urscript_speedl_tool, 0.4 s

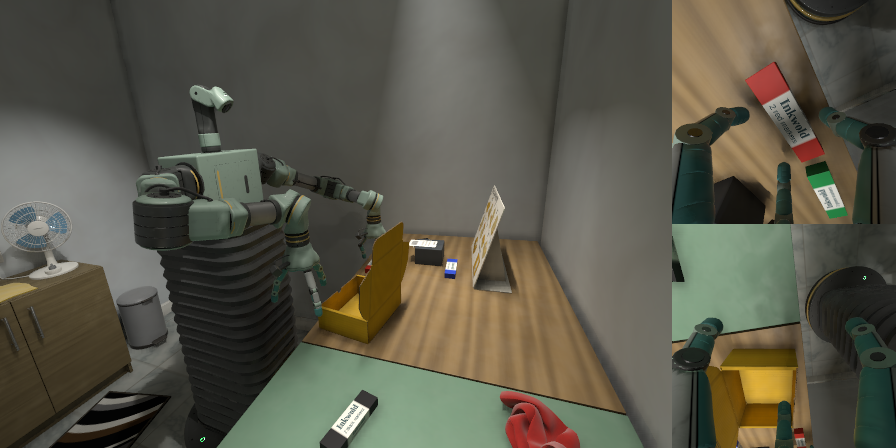R -110 402 731, 2 100 4, -46 -2 89, 142, tips 0 -82 147, 71 41 146, -70 41 146. L 134 513 1233, 3 100 -1, -92 3 38, 89, tips 0 53 147, 45 -26 147, -45 -26 147. Base. Camera 561, -2 28 96, 100 7 0

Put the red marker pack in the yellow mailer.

speedl(in_tool([0.000, 0.000, 0.000, 0.00, 0.00, 0.00]), a=5) # right
rq_move(0) # right
set_thumb([0.000, 0.000, 0.000]) # right
set_index([0.000, 0.000, 0.000]) # right
set_middle([0.000, 0.000, 0.000]) # right
speedl(in_tool([0.002, 0.001, 0.048, 0.00, 0.00, 0.00]), a=5) # left
rq_move(96) # left
set_thumb([0.000, 0.000, 0.000]) # left
set_index([0.000, 0.000, 0.000]) # left
set_middle([0.000, 0.000, 0.000]) # left
set_base([0.000, 0.000, 0.000])
